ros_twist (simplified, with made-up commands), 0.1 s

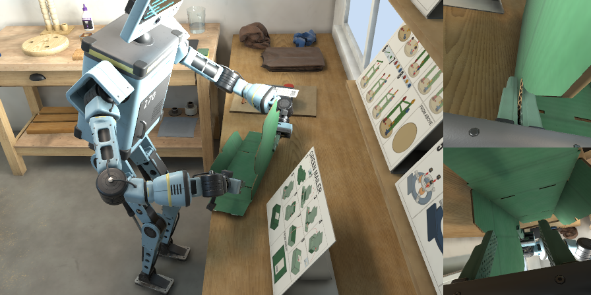R 501 -205 899, 7 82 -57, -100 8 -1, 54. L 561 108 848, -2 -91 -41, -100 1 3, 2. Base. Camera 916 -1368 1938, -30 76 -58, 94 34 -4

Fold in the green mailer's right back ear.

right_twist: {linear: {x: 0.155, y: -0.069, z: -0.098}, angular: {x: 0.01, y: 0.04, z: 0.00}}
right_gripper: {position: 0.046}
left_twist: {linear: {x: 0.000, y: 0.000, z: -0.010}, angular: {x: 0.00, y: 0.00, z: 0.00}}
left_gripper: {position: 0.000}
cmd_vel: {linear: {x: 0.000, y: 0.000}, angular: {z: 0.00}}
